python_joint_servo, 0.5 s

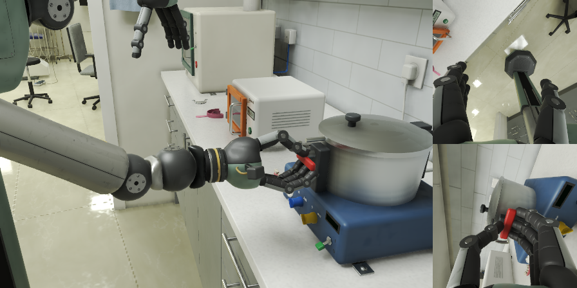R joints 78 -3 -124 54 30 -19 -100, 766 226 1080, 72 70 -2, 22 -25 -94, 12, tips 0 -10 143, 23 27 149, 0 19 148, -23 12 146. L joints -8 134 33 130 -71 44 -116, 384 301 1243, 0 0 -100, 0 -100 0, 126, tips 0 76 145, 23 -74 147, 0 -74 147, -23 -74 147. Torso joints 818. Camera 957 -380 1369, -48 78 -39, 85 52 0
right.servo_j([1.368, -0.050, -2.167, 0.951, 0.530, -0.331, -1.746])
right.gripper.move(0.012)
right.move_thumb(0.000, -0.010, 0.143)
right.move_index(0.023, 0.027, 0.149)
right.move_middle(0.000, 0.019, 0.148)
right.move_ring(-0.023, 0.012, 0.146)
left.servo_j([-0.147, 2.336, 0.575, 2.265, -1.237, 0.767, -2.023])
left.gripper.move(0.126)
left.move_thumb(0.000, 0.076, 0.145)
left.move_index(0.023, -0.074, 0.147)
left.move_middle(0.000, -0.074, 0.147)
left.move_ring(-0.023, -0.074, 0.147)
torso.move(0.818)

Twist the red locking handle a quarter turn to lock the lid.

right.servo_j([1.296, -0.037, -2.066, 0.909, 0.528, -0.258, -1.591])
right.gripper.move(0.013)
right.move_thumb(0.000, -0.011, 0.143)
right.move_middle(0.000, 0.021, 0.148)
left.servo_j([-0.154, 2.337, 0.573, 2.261, -1.234, 0.763, -2.024])
